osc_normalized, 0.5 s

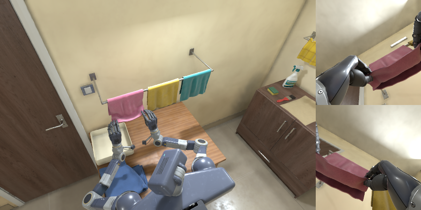R 592 -73 1204, 90 17 41, -42 0 91, 0, tips 16 41 125, 22 54 126, 1 50 126, -13 47 122, -27 49 110. L 595 120 1198, 89 -17 42, 43 0 -90, 0, tips 15 -39 125, 21 -53 126, 3 -51 128, -12 -47 122, -28 -49 109. Base. Camera -219 208 2159, 63 -30 -72, -43 -90 0

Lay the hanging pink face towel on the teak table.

[-0.331, -0.005, 0.483, 0.006, 0.278, -0.004, 1.00, 0.000, 0.000, 0.000, 0.000, 0.000, 0.000, 0.000, 0.000, 0.000, 0.000, 0.000, 0.000, 0.000, 0.000, 0.000, -0.334, 0.008, 0.499, -0.001, 0.274, 0.003, 1.00, 0.000, 0.000, 0.000, 0.000, 0.000, 0.000, 0.000, 0.000, 0.000, 0.000, 0.000, 0.000, 0.000, 0.000, 0.000, 0.000, 0.000, 0.000]
